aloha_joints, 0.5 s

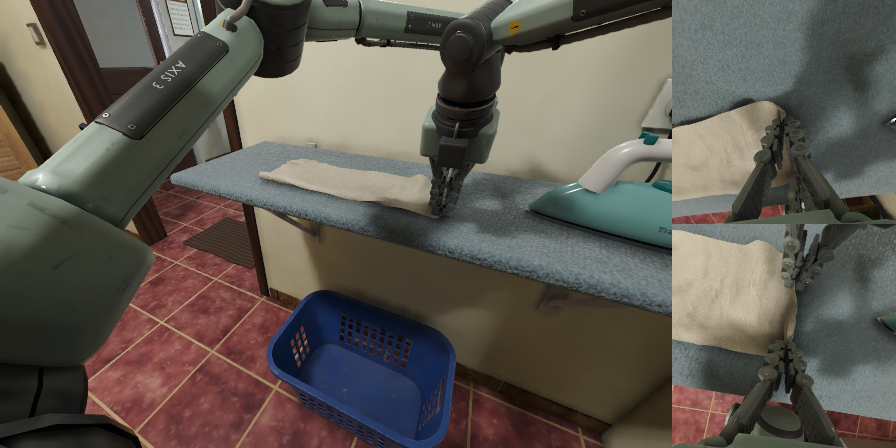R joints 128 0 -113 83 -68 68 -112, 573 121 882, 35 4 -93, 13 -99 0, 2. L joints 119 16 -123 56 -55 89 39, 678 139 879, 0 3 -100, 13 -99 -3, 3. Torso joints 208. Camera 141 49 1090, 71 47 -52, 55 -83 0
[2.085, 0.279, -2.148, 0.984, -0.956, 1.546, 0.680, 0.03, 2.234, 0.003, -1.973, 1.452, -1.188, 1.187, -1.946, 0.02, 0.208]

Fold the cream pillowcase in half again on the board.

[2.096, 0.269, -2.145, 0.960, -0.951, 1.576, 0.671, 0.05, 2.249, -0.001, -1.968, 1.424, -1.143, 1.211, -1.982, 0.00, 0.209]
